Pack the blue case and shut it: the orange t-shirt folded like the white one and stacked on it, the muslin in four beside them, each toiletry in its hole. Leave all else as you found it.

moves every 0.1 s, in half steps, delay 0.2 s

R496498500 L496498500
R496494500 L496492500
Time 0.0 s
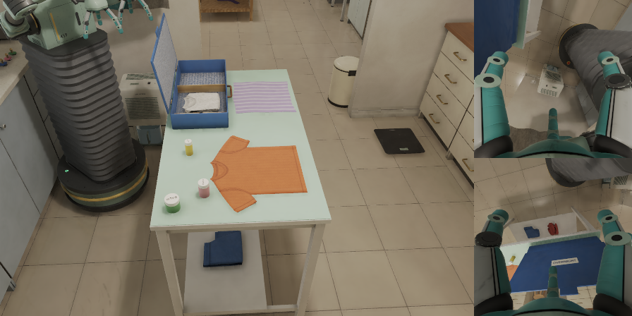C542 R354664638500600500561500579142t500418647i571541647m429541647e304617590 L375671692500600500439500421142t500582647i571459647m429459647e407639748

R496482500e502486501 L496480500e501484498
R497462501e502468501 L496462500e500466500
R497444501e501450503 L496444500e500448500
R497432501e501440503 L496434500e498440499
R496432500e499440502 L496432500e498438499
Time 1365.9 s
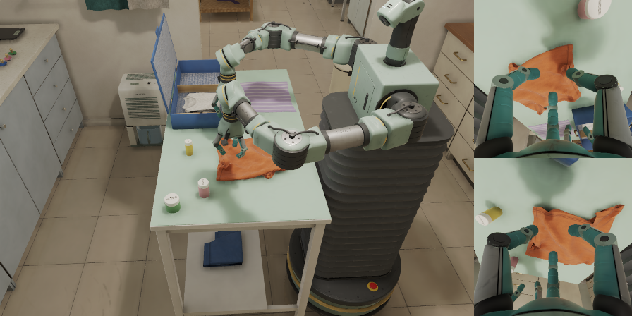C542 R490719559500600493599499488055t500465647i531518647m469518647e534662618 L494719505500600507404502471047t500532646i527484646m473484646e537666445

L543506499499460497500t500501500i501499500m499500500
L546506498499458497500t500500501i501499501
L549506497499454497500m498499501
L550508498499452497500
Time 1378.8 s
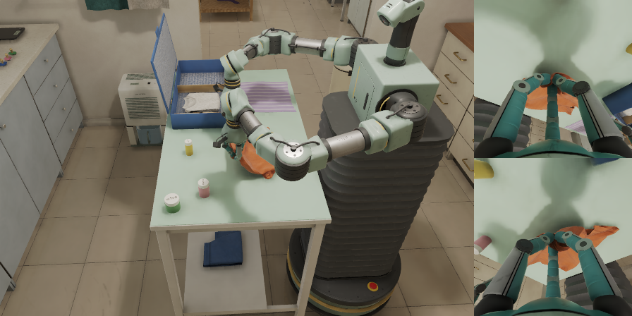C542 R495722555500599488595503531004t500494648i509507649m489507647e535669619 L497722504499599511402497520003t500507649i509494648m491494648e538673441

R566416504492500497500 L565418498509500501500
R569414503491500499500 L568414497508500498500
R571412504491498499500 L570412497508500498500
R573410503489500498500 L572410498510500499500
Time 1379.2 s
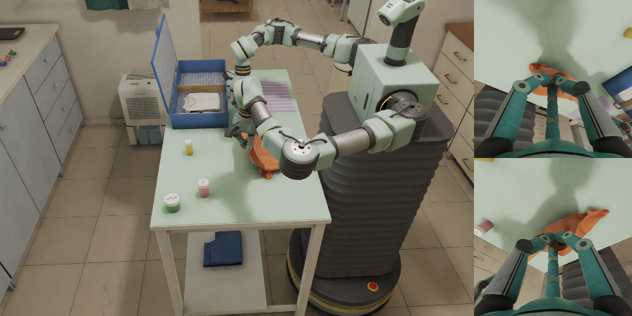C542 R504709556500599484595505530004t500494648i509507649m489507647e538661625 L507709504498599516402495520003t500507649i509494648m491494648e540665435

R573406503488500497500 L574406499512500500500
R574402502485500498500 L574402499514500500500
R576398503482500498500 L574398499517500499500
R576398503482498498500 L575398497519500500500
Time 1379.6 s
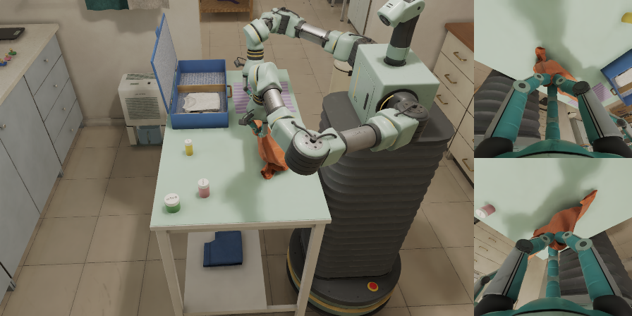C542 R516694556501597478595506530004t500494648i509507649m489507647e542652631 L519695504498598522402494520003t500507649i509494648m491494648e544656429

R575400504482498498500 L577402498519500500500
R573406503483500497500 L575406500518500502500
R573414503483500497500 L575416500516502501500
R573426503485500498500 L573426501514502500500
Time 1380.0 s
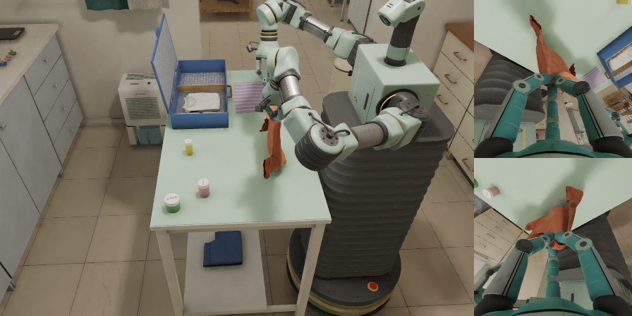C542 R528678556501595468595509530004t500494648i509507649m489507647e549644637 L530678504498595532402491519003t500507649i509494648m491494648e549646422

R572440505487500499500 L573440501514500500500
R572452505488500500500 L572450502513500499500
R571460504489500498500 L572462502510500499500
R571468504491498499500 L569468503509500501500
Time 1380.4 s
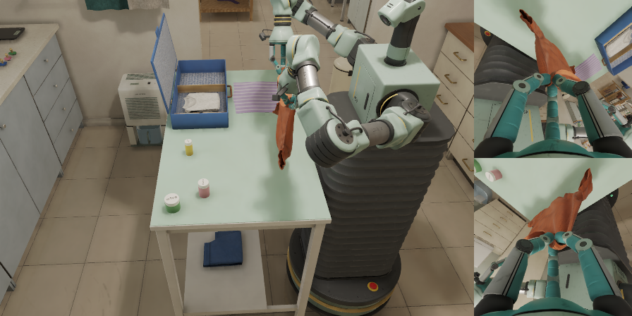C542 R539667556502592460595511528004t500494648i509507649m489507647e555639642 L542667504497592540402489518003t500507649i509494648m491494648e555640418

R566474504492498497500 L566474504507500500500
R561478505494500499500 L562478503507500500500
R554482503494500499500 L556482502
R547486504496500500500 L547488501504502500500
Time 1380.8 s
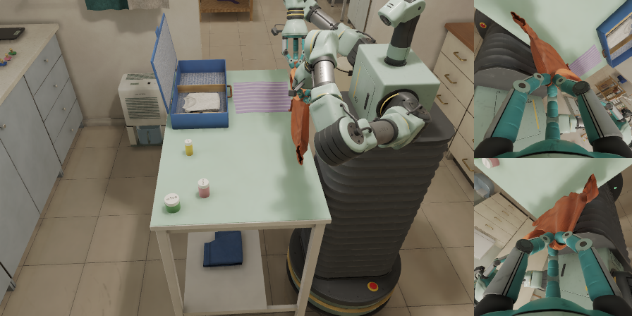C542 R550662557502590455595512528004t500494648i509507649m489507647e560637646 L553662505497590544402488518003t500507649i509494648m491494648e559636415

R532492501 L532492501
L519496500503500499500
hold
R503498499 L503498499
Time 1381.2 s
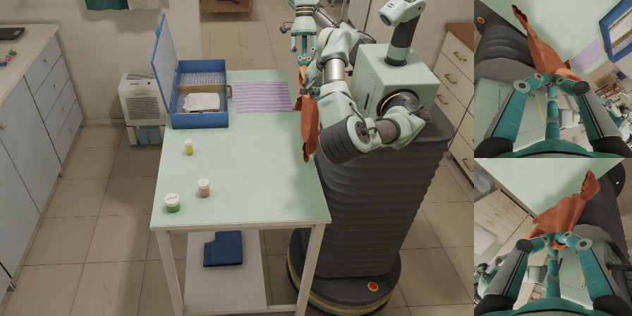C542 R557660557502588453595512528004t500494648i509507649m489507647e563636648 L560660505497589546402487518003t500507649i509494648m491494648e561634414

hold
hold
hold
hold
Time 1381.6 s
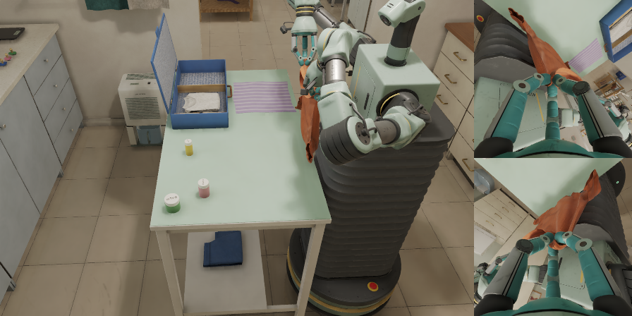C542 R557660557502588453595512528004t500494648i509507649m489507647e563636648 L560660505497588547402488517003t500507649i509494648m491494648e561634413

R504498500
hold
hold
L504498500
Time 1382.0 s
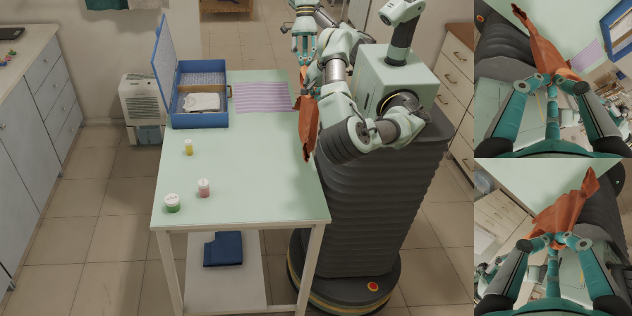C542 R557660557502588453595512528004t500494648i509507649m489507647e563636648 L560660505497588547402488517003t500507649i509494648m491494648e561634413

hold
hold
hold
hold
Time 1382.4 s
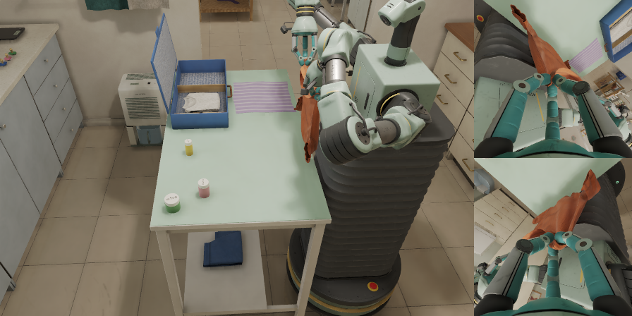C542 R557660557502588453595512528004t500494648i509507649m489507647e563636649 L560660506497588547402488517003t500507649i509494648m491494648e561634413

hold
hold
hold
hold
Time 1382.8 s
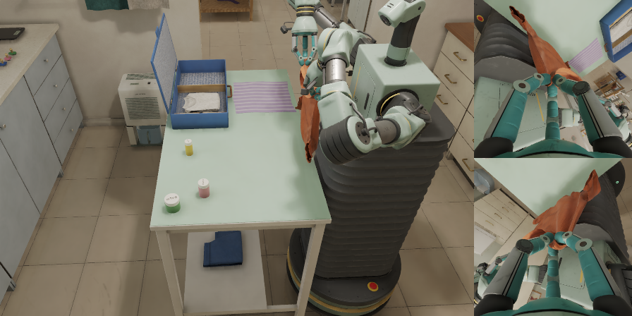C542 R557660558502588453595512528004t500494648i509507649m489507647e563636649 L560660506497588547402488517003t500507649i509494648m491494648e561634413

hold
hold
hold
hold
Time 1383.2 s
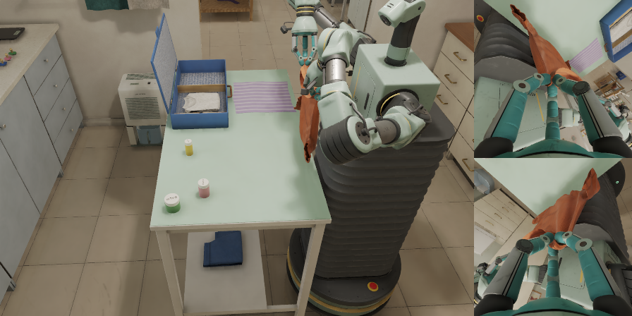C542 R557660558502588453595512528004t500494648i509507649m489507647e563636649 L560660506497588547402488517003t500507649i509494648m491494648e561634413

hold
hold
hold
hold
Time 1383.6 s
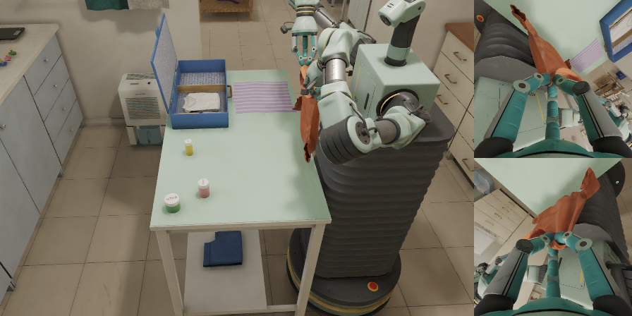C542 R557660558502588453595512528004t500494648i509507649m489507647e563636649 L560660506497588547402488517003t500507649i509494648m491494648e561634413

R504498500
R509508501 L507508500
R513518501497500501500 L513518501
R516528501 L516528501502500501500
R514532500e504520512 L514532500
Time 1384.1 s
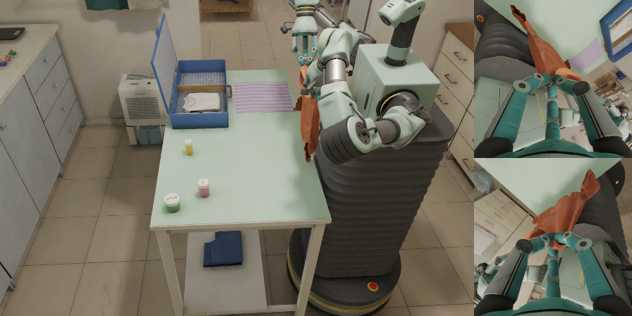C542 R558660558502588453595512528004t500494648i509507649m489507647e563636649 L560660506497588547402488517003t500507649i509494648m491494648e561634413

R512534500e503520511 L512534500
R507534500498500499500e504520509 L508536498503500499500
R503536499 L503536499
R498536499 L498536499
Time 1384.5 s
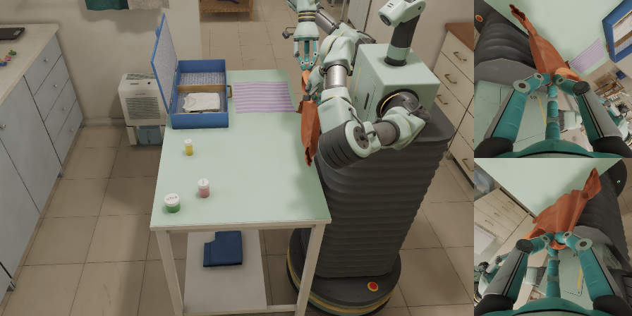C542 R560665558502588452595513528004t500494648i509507649m489507647e564639651 L562665506497588547402487517003t500507649i509494648m491494648e561637412

R489536498501500498500 L489534498498500499500
R479534499504500498500 L479534499497500498500
R466534498505500496500 L466536498496500495500
R455536496505500496500 L457538497496500495500
